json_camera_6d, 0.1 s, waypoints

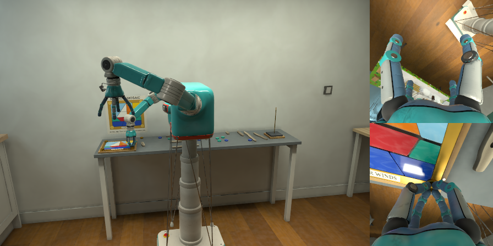R -420 174 2062, 1 96 27, 92 9 -37, 7, tips 0 -10 123, 11 0 123, 0 10 122, -11 0 123. L -306 -43 1162, 2 97 26, -13 -26 96, 126, tips 0 73 123, 73 0 123, 0 -73 123, -73 0 123. Base. Camera 738, -2 -97 -26
{"right": {"position": [-0.420, 0.174, 2.062], "rotation": [0.382, -0.257, 0.888, 0.924, 0.091, -0.371], "gripper": 0.007, "thumb": [0.000, -0.010, 0.123], "index": [0.011, 0.000, 0.123], "middle": [0.000, 0.010, 0.122], "ring": [-0.011, 0.000, 0.123]}, "left": {"position": [-0.306, -0.043, 1.162], "rotation": [-0.991, 0.053, -0.121, -0.131, -0.256, 0.958], "gripper": 0.126, "thumb": [0.000, 0.073, 0.123], "index": [0.073, 0.000, 0.123], "middle": [0.000, -0.073, 0.123], "ring": [-0.073, 0.000, 0.123]}, "base": [0.000, 0.000, 0.000]}

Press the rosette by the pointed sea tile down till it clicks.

{"right": {"position": [-0.420, 0.183, 2.067], "rotation": [0.380, -0.259, 0.888, 0.925, 0.091, -0.369], "gripper": 0.008, "thumb": [0.000, -0.010, 0.123], "index": [0.011, 0.000, 0.123], "middle": [0.000, 0.011, 0.124], "ring": [-0.011, 0.000, 0.123]}, "left": {"position": [-0.308, -0.044, 1.163], "rotation": [-0.991, 0.054, -0.121, -0.130, -0.255, 0.958], "gripper": 0.126, "thumb": [0.000, 0.073, 0.123], "index": [0.073, 0.000, 0.123], "middle": [0.000, -0.073, 0.123], "ring": [-0.073, 0.000, 0.123]}, "base": [0.000, 0.000, 0.000]}
